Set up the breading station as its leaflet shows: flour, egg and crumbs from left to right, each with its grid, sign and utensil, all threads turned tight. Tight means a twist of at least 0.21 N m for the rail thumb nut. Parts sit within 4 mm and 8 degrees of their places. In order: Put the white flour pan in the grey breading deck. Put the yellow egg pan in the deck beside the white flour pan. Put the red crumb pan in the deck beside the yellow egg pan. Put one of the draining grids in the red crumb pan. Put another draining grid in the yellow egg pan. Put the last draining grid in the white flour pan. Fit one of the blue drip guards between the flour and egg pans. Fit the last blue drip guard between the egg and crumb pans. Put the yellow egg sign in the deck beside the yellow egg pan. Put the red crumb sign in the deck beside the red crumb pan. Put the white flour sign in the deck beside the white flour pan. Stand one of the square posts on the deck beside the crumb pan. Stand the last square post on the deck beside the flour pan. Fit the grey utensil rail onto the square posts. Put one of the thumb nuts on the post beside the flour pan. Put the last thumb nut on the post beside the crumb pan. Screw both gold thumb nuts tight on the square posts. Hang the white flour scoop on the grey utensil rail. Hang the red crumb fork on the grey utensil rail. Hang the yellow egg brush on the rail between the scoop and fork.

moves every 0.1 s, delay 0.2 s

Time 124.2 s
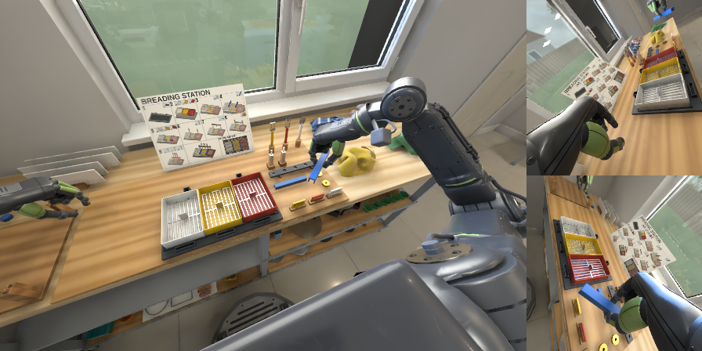C549 R541586342502600500412501547005t516533624i516560625m507545563r490543556l478542551e612579296 L381598314515597520445525420009t515470625i516436625m506457574r490460566l479461560e367547213

R443499492500488500500
R444499491500488500500
R444498490501488501500
R444499491501488501500
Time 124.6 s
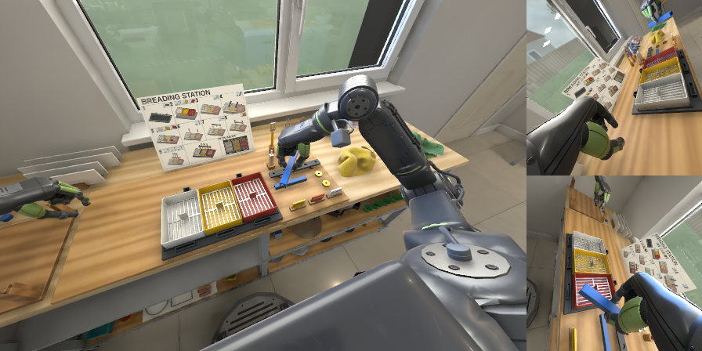C549 R518586339502600500405502531005t516533624i516560625m507545563r490543556l478542551e595584313 L381599314515597520445525420009t515470625i516436625m506457574r490460566l479461560e367547213

R445501491500488501500
R445503491500488501500
R445506492500488501500
R446510492500488501500
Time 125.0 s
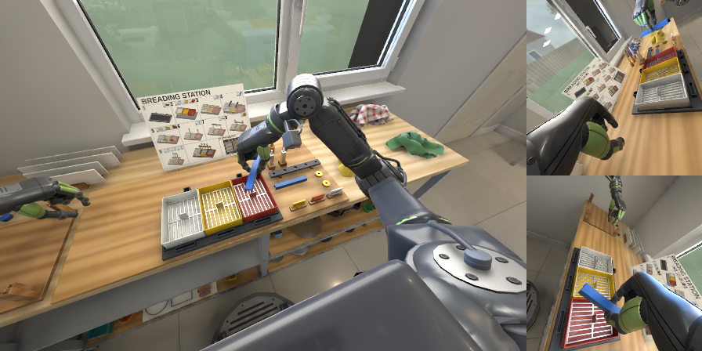C549 R493586336502600500401502512005t516533624i516560625m507545563r490543556l478542551e572585324 L382599314515597520445525420009t515470625i516436625m506457574r490460566l479461560e368547213

R449517492500488501500
R451524493501488501500
R457532494501488502500
R465538495500488502500
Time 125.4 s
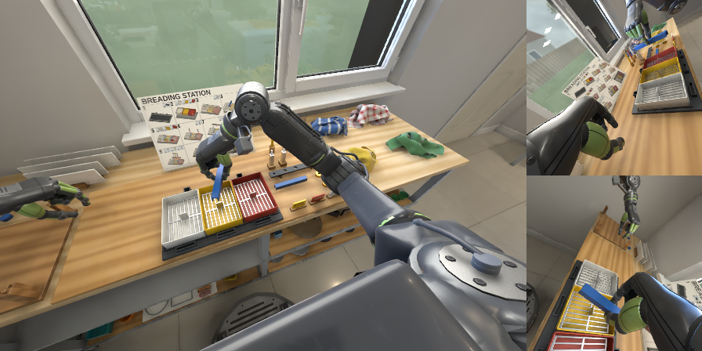C549 R469591333502600500400502494005t516533624i516560625m507545563r490543556l478542551e552586327 L382599314515597520445525420009t515470625i516436625m506457574r490460566l479461560e368547213

R476541497500490501500
R486540498500491501500
R494533499500493501500
R499525500500495501500
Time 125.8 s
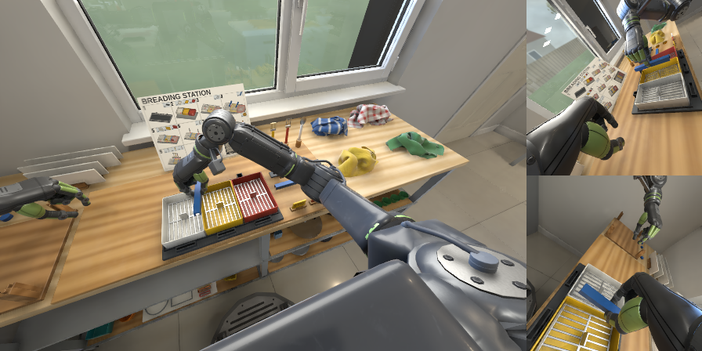C549 R452607332502600501403502476005t516533624i516560625m507545563r490543556l478542551e540590324 L382599314515597520445525420009t515470625i516436625m506457574r490460566l479461560e368547213

R501514500t500516495
hold
hold
hold
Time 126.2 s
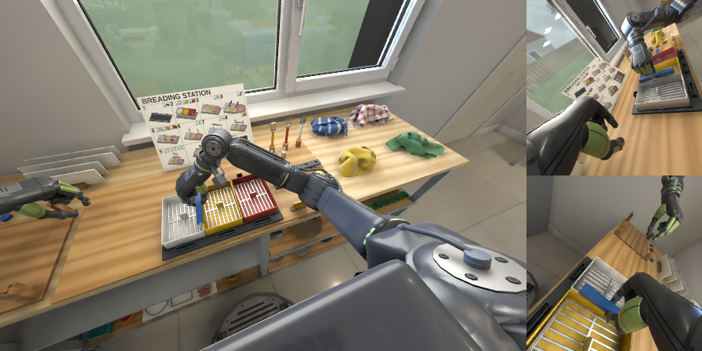C549 R450618331501600501405501468005t516533624i516560625m507545563r490543556l478542551e539595322 L382599314515597520445525420009t515470625i516436625m506457574r490460566l479461560e368547213

hold
hold
R502499499
Ri503485495
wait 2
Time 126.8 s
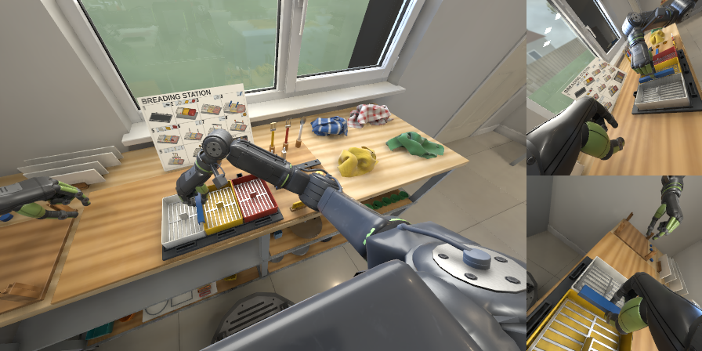C549 R450618331501600501405501468005t515533624i516560625m507545563r490543556l478542551e539595322 L382599314515597520445525420009t515470625i516436625m506457574r490460566l479461560e368547213

hold
hold
hold
hold
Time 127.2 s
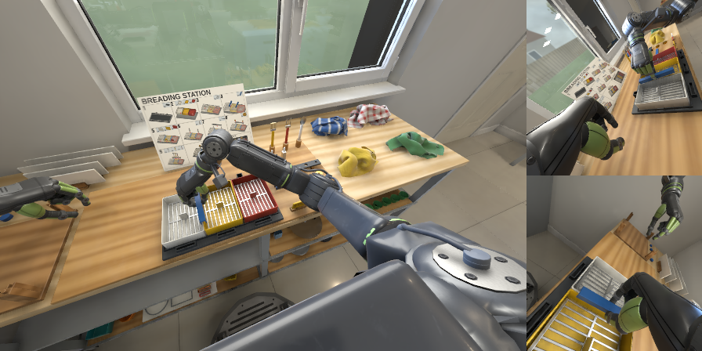C549 R450618331501600501405501468005t515533624i517561625m507545563r490543556l478542551e539595322 L382599314515597520445525420009t515470625i516436625m506457574r490460566l479461560e368547213

hold
R502499499
R502500498500502501500t503516495
R502501498500504502500
R503501498501504502500
R502501498501503501500
R501503499
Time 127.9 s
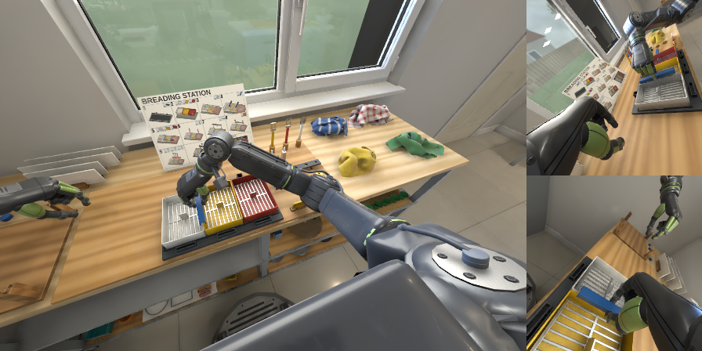C549 R450619331500600501404500471005t515533624i517561625m507545563r490543556l478542551e541596321 L382599314515597520445525420009t515470625i516436625m506457574r490460566l479461560e368547213

R501504499
R501505499
R501505499
R502504500
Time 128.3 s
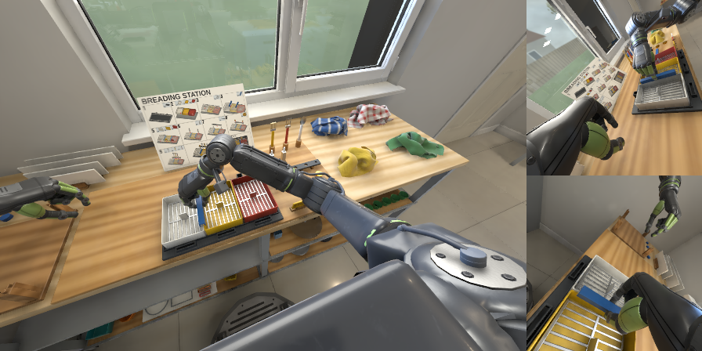C549 R451620331499600502403499474005t516533624i517561625m507545563r490543556l478542551e542597320 L382599314515597520445525420009t515470625i516436625m506457574r490460566l479461560e368547213

R502504500
R501504499
R501503499
hold
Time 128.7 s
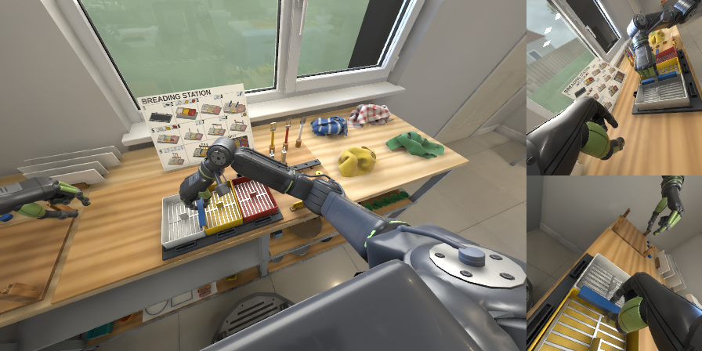C549 R451623331499600501404499474005t516533624i517561625m507545563r490543556l478542551e542598320 L382599314515597520445525420009t515470625i516436625m506457574r490460566l479461560e368547213

hold
R501501500t502509497i501491497
Rt500501500i500499500
Rt500498500i500502500
Rt500496500i500504500
Rt500491500i500509500m500499502r500499502l500499501
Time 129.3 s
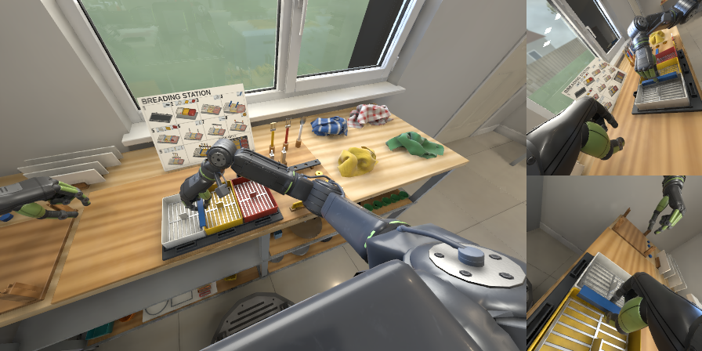C549 R451624331499600502404499474006t516532624i517561625m507545563r490543556l478542551e542599319 L382599314515597520445525420009t515470625i516436625m506457574r490460566l479461560e368547213

Ri499509500m500499506r500498504l500498504
Ri499504500m500498507r500499503l501497504
Rm500499507r500499506l501499505
Rt499500500i499499500m500500505
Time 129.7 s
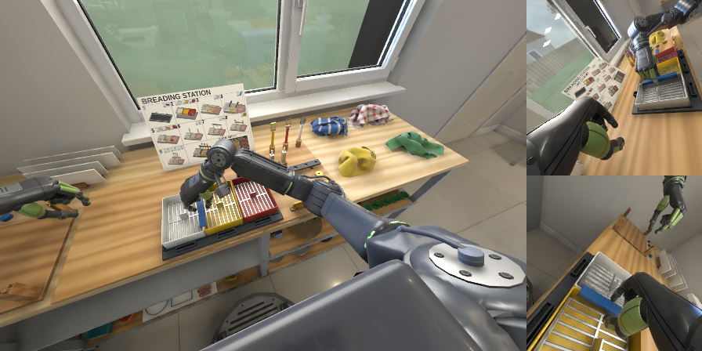C549 R451624331499600501404500474017t516525625i516570625m507544566r490542558l478541552e542599319 L382599314515597520445525420009t515470625i516436625m506457574r490460566l479461560e368547213

Rr500499505l501500503
R501498499r500500502l500500502
Rm500501501r500500502l500500502
R503492500500501500500
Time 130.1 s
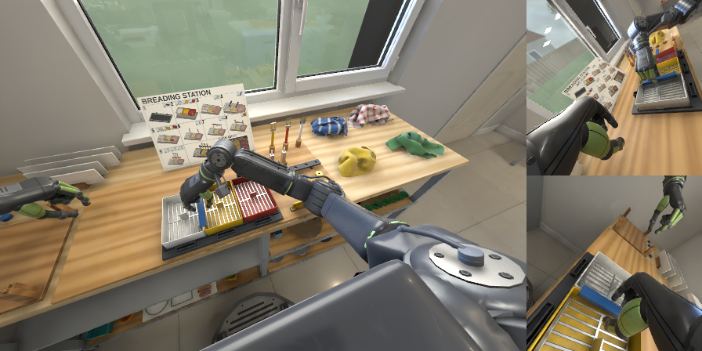C549 R451624331499600501404499474019t515523625i515570625m507543573r490540565l479539558e542599319 L382599314515597520445525420009t515470625i516436625m506457574r490460566l479461560e368547213

R506480501500504500500
R516474506500510500500
R533478514500518500500
R547485521499524500500
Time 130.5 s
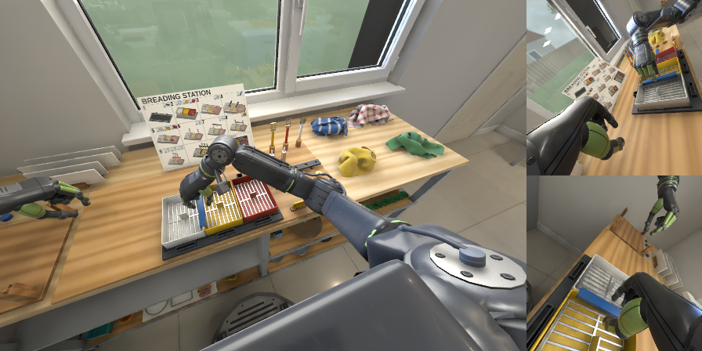C549 R452619331499600502402499478019t515523625i515570625m507544574r490540566l478539559e543598320 L382599314515597520445525420009t515470625i516436625m506457574r490460566l479461560e368547213

R553493523499526500500
R554497523499526500500
R554499524500526500500
R553499524500526499500
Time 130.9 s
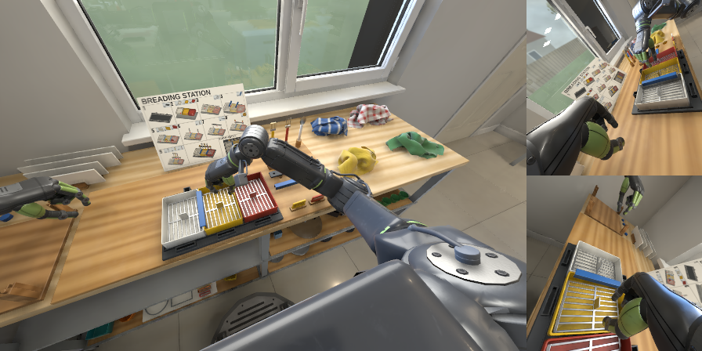C549 R472614340499600501401499514019t515523625i515570625m507544574r490540566l478539559e559598320 L382598314515597520445525420009t515470625i516436625m506457574r490460566l479461560e368547213

R554499523499526499500e538499485
R555500524500527499500e537498483
R554502524500527499500
R554504524500527500500
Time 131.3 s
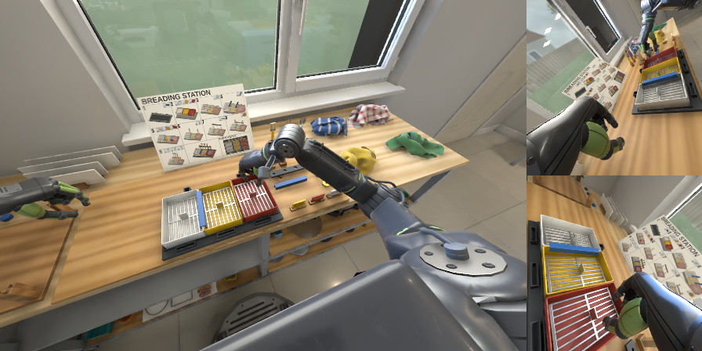C549 R496614350500600501415499552019t515523625i515570625m507544574r490540566l478539559e579598314 L382599314515597520445525420009t515470625i516436625m506457574r490460566l479461560e368547213

R553508524500526500500
R549514521500524499500
R541520518500523499500
R531523513500520500500
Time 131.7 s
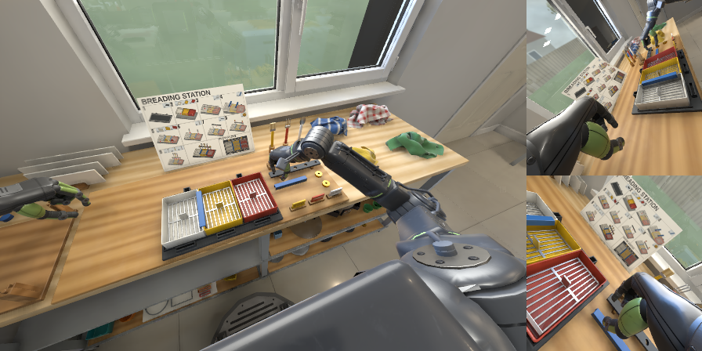C549 R519616361500600501442499581019t515523625i515570625m507544574r490540566l478539559e594595305 L381599314515597520445525420009t515470625i516436625m506457574r490460566l479461560e367547213

R517523507500515500500
R508519503500510499500
R502509500
hold
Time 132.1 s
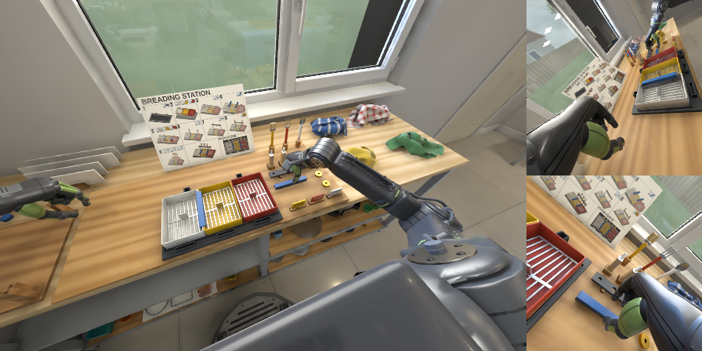C549 R530627365500600500466500594019t515523625i515570625m507544574r490540566l478539559e599597299 L381599314515597520445525420009t515470625i516436625m506457574r490460566l479461560e367547213

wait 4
R500500499
hold
hold
hold
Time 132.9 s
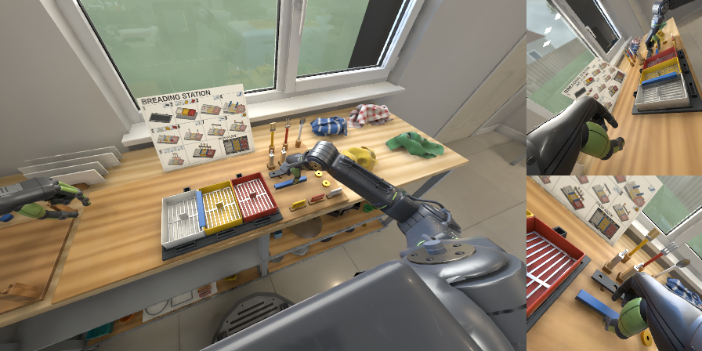C549 R530628365501600501468500595019t515523625i515570625m507544574r490540566l478539559e598598298 L382599314515597520445525420009t515470625i516436625m506457574r490460566l479461560e367547213

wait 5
R501502499t500501500i500499500
R502506499500501501500
R502509499
R501509500
R500508499
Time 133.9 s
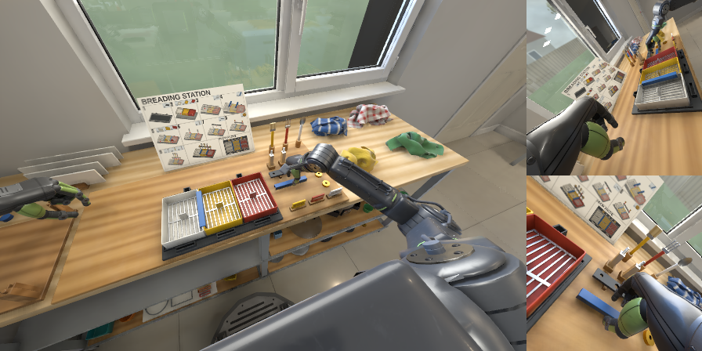C549 R531630365501600500468500595018t515524625i515570625m507544574r490540566l478539559e599598297 L381599314515597520445525420009t515470625i516436625m506457574r490460566l479461560e367547213

R501506499
R501503499
R501501500
hold
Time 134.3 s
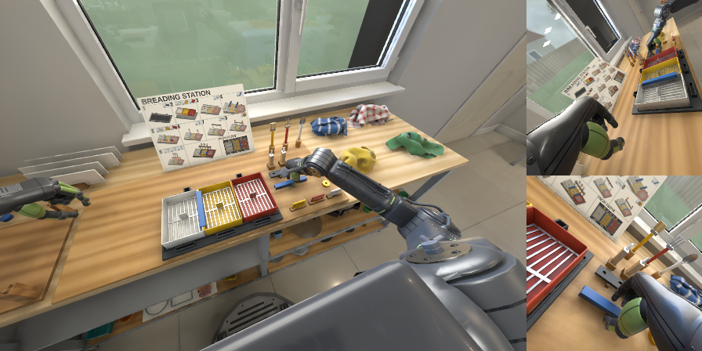C549 R531633365500600500468500595018t515524625i515570625m507544574r490540566l478539559e599599296 L381599314515597520445525420009t515470625i516436625m506457574r490460566l479461560e367547213

hold
R500499499
hold
Rt500505500i500495500
hold
Rt500505500i500495500
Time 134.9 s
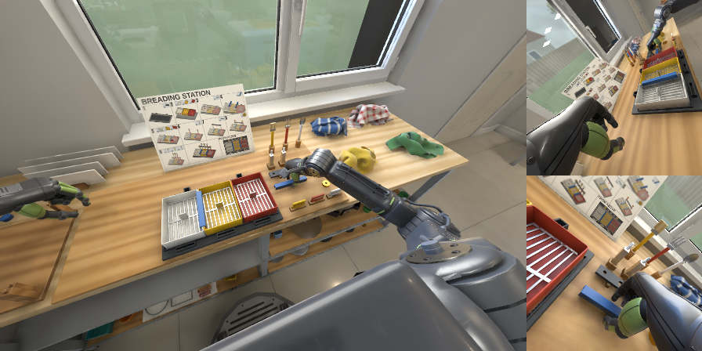C549 R530634365501600501468500595017t515524625i515570625m507544574r490540566l478539559e598600296 L381599314515597520445525420009t515470625i516436625m506457574r490460566l479461560e367547213

Rt500505500i500495500
Rt500504500i500495500
Rt500505500i501494500
Rt500503499i500496499
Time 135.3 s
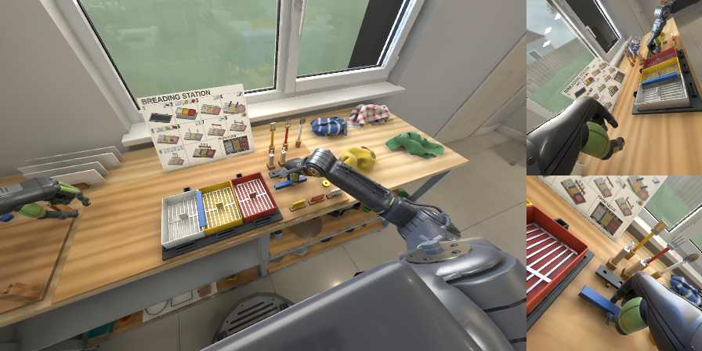C549 R530634365501600501468500595007t515531625i515563626m507544574r490540566l478539559e598600296 L381599314515597520445525420009t515470625i516436625m506457574r490460566l479461560e367547213

Rt501509497i502491497m500500499r500500498l501500499
Rt502515494i503485494m500500497r500500497l501500497
Rt502518494i503484494r500500497
R501498500500499500500i502484494m500500497r500500497l501500497
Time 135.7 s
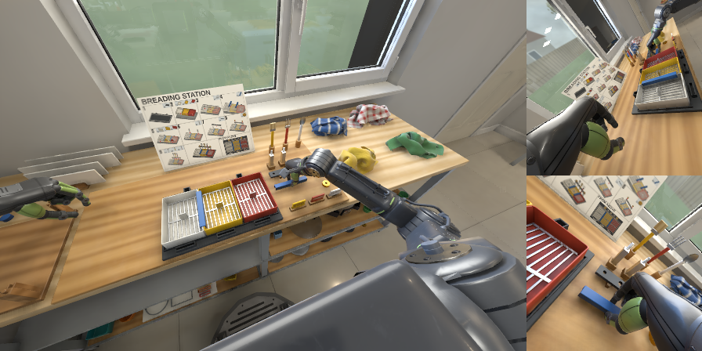C549 R530634365501600501468500595005t515532624i516561625m507544573r490540565l479539559e598600296 L381599314515597520445525420009t515470625i516436625m506457574r490460566l479461560e367547213

R501490499500497500500m500500497r500500497
R500481499500494500500m500500497r500500497l500500498
R497473498500487500500m500500497r500500497l500500498
R494469496500481500500
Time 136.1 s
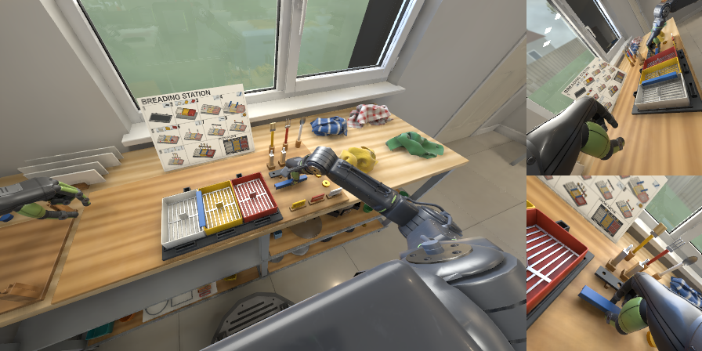C549 R530631365501600501465500594005t515533624i516560625m507544569r490540561l479539555e599599297 L381599314515597520445525420009t515470625i516436625m506457574r490460566l479461560e367547213

R487469492500478500500m500500497r500501497l500501498
R480471489500476500500
R473476486500475500500m500500497
R469483484500474501500r500501499l500501499
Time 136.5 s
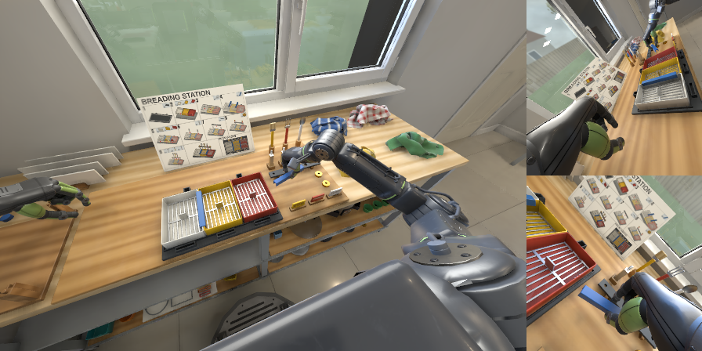C549 R526619363501600501440500580005t515533624i516560625m507544566r490541558l479540553e600593301 L381599314515597520445525420009t515470625i516436625m506457574r490460566l479461560e367547213

R467489483500475501500
R466492482500475501500
R466495482500475500500m500501499r499501499l500501499
R467498482500475500500
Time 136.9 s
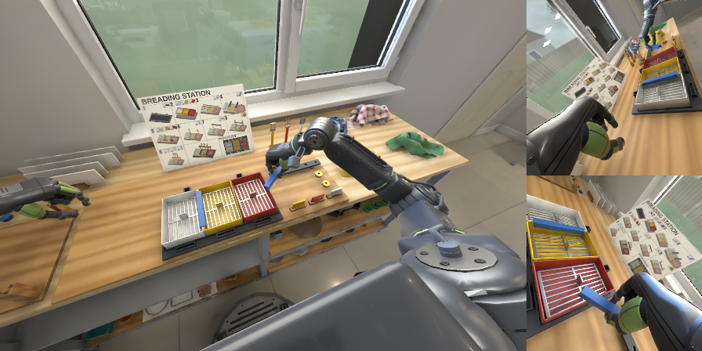C549 R512612356500600501414500551005t515533624i516560625m507544564r490542557l478541551e594592308 L382599314515597520445525420009t515470625i516436625m506457574r490460566l479461560e367547213

R466499482500475501500
R466499482500475501500
R466500482500475500500
R468503483500476500500
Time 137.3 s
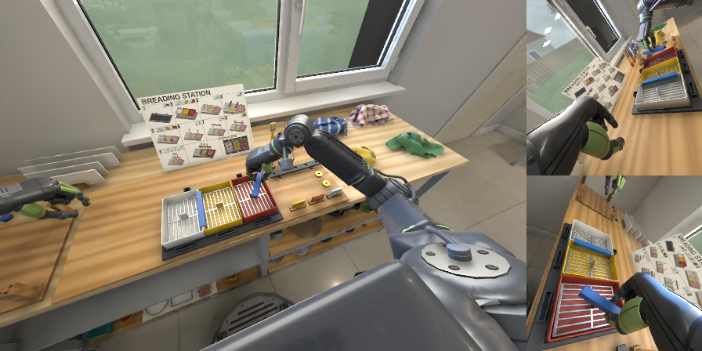C549 R496612349500600501401500515005t515533624i516560625m507545563r490542556l478542551e583594315 L382599314515597520445525420009t515470625i516436625m506457574r490460566l479461560e367547213

R471505484500478500500
R477508487500481500500
R485510491500485501500
R492511494500489501500
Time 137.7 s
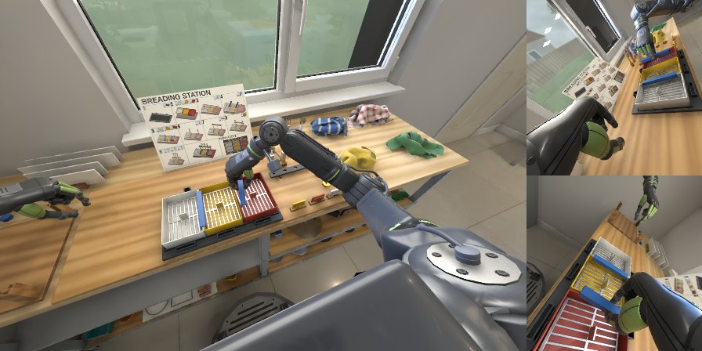C549 R482614342501600501402501480005t515533624i516560625m507545563r490542556l478542551e569594320 L382599314515597520445525420009t515470625i516436625m506457574r490460566l479461560e368547213

R497507497500494500500
hold
hold
hold
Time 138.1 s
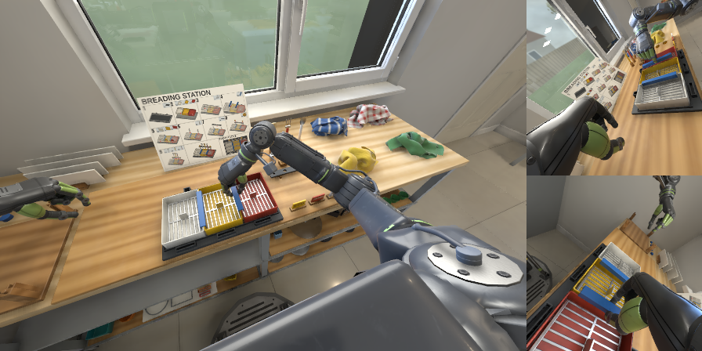C549 R479618340500600501406501466005t515533624i516560625m507545563r490542556l478542551e563595321 L382599314515597520445525420009t515470625i516436625m506457574r490460566l479461560e368547213

hold
R502499500
hold
R502499500
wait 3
